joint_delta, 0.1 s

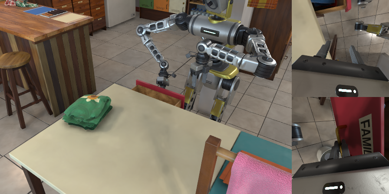R joints 41 68 -110 124 -25 -37 -164, 278 -190 724, 53 37 -76, 79 10 60, 10. L joints 84 36 -81 121 -91 97 -21, 346 97 970, 0 0 -100, -96 27 0, 62. Torso joints 411. Base. Camera 1413 631 1659, -63 -54 -56, -65 76 1

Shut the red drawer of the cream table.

R518486507483526509495490 L500500500499500500499500 B500500500
